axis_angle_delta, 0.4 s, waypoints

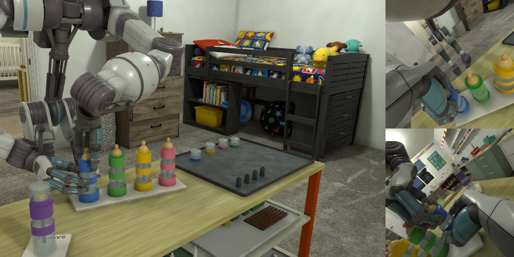R 567 -228 76, 65 72 -25, 74 -67 0, 42, tips 22 26 153, 29 88 154, 6 88 154. L 573 -215 131, -1 -1 -100, 98 -21 -1, 37, tips 25 -28 153, 30 -84 155, 5 -87 155. Base. Camera 1442 -705 509, -66 70 -27, 72 69 4

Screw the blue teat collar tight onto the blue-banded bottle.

right position: 0.0 0.0 0.0; rotation: 0.39 0.16 0.91 0.4; gripper: 2.7; thumb: 0.0 1.4 -0.2; index: 0.0 -0.8 -0.2; middle: 0.0 -0.4 0.0
left position: -0.1 -0.3 0.0; rotation: 0.36 -0.15 -0.92 0.2; gripper: 2.2; thumb: -0.2 -1.2 -0.3; index: 0.0 0.9 -0.2; middle: 0.0 0.5 -0.2
base: -0.1 0.0 0.0
